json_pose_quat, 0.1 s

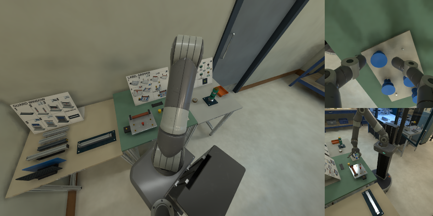R 276 -318 48, 0 0 -100, 60 -80 0, 46, tips 0 -35 176, 30 125 157, 0 34 178, -30 120 162. Base. Head -45 53. Camera -7 103 884, 42 -43 -80, -71 -70 0
{"arm": {"position": [0.276, -0.318, 0.048], "rotation": [0.002, -0.948, -0.317, 0.000], "gripper": 0.046, "thumb": [0.000, -0.035, 0.176], "index": [0.030, 0.125, 0.157], "middle": [0.000, 0.034, 0.178], "ring": [-0.030, 0.120, 0.162]}, "base": [0.000, 0.000, 0.000], "head": [-0.792, 0.925]}

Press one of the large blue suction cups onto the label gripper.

{"arm": {"position": [0.275, -0.318, 0.040], "rotation": [0.001, -0.948, -0.317, 0.000], "gripper": 0.026, "thumb": [0.000, -0.025, 0.176], "middle": [0.000, 0.023, 0.178], "ring": [-0.030, 0.125, 0.157]}}
